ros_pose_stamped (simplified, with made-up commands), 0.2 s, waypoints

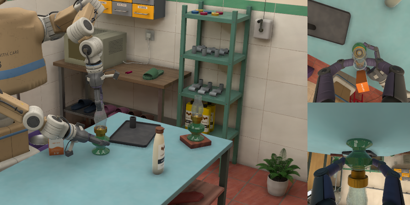R 483 139 787, 5 88 -47, -100 6 0, 61, tips 0 -39 146, 0 38 146. L 484 147 912, 10 9 -99, 68 -73 0, 23, tips 0 22 130, 0 -17 130. Base. Camera 1715 -988 1542, -61 71 -34, 75 66 3
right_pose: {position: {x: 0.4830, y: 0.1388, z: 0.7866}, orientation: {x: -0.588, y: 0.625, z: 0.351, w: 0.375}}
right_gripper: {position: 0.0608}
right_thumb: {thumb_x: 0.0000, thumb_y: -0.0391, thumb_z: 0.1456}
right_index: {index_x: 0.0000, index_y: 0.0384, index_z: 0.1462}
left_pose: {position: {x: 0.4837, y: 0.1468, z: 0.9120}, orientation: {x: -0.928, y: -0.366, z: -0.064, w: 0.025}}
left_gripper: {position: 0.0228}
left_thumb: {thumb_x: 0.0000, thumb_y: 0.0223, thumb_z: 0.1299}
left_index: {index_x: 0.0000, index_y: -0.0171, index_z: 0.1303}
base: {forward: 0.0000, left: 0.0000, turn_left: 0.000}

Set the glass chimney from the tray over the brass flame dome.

right_pose: {position: {x: 0.4829, y: 0.1387, z: 0.7868}, orientation: {x: -0.588, y: 0.625, z: 0.352, w: 0.374}}
right_gripper: {position: 0.0460}
right_thumb: {thumb_x: 0.0000, thumb_y: -0.0034, thumb_z: 0.1346}
right_index: {index_x: 0.0000, index_y: -0.0110, index_z: 0.1262}
left_pose: {position: {x: 0.4833, y: 0.1472, z: 0.9079}, orientation: {x: -0.928, y: -0.366, z: -0.064, w: 0.024}}
left_gripper: {position: 0.0078}
left_thumb: {thumb_x: 0.0000, thumb_y: 0.0030, thumb_z: 0.1184}
left_index: {index_x: 0.0000, index_y: 0.0113, index_z: 0.1097}
